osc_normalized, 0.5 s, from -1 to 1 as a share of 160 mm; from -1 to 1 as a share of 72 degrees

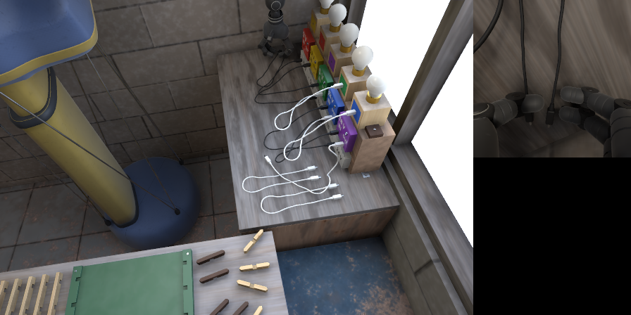R 818 37 789, 5 4 -100, -66 75 0, 20, tips 0 -22 158, 15 20 160, -15 21 160. Camera 296 -1047 1683, 14 57 -81, 93 -36 -10

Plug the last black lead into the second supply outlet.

[-0.074, 0.079, -0.019, 0.004, -0.002, 0.136, 0.73, 0.000, 0.000, 0.000, 0.000, 0.000, 0.000, 0.000, 0.000, 0.000]
